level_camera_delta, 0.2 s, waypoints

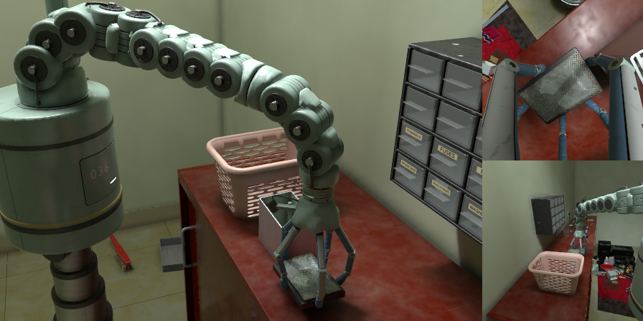R 146 682 863, 0 100 1, 93 0 36, 98, tips 0 -62 192, 72 -23 191, 30 42 191, -30 42 191, -72 -23 191. Camera 724, 0 43 90, 100 0 0

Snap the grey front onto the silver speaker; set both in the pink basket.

R501470500500500500485t500551488i428522485m468454483r533453482l572522486
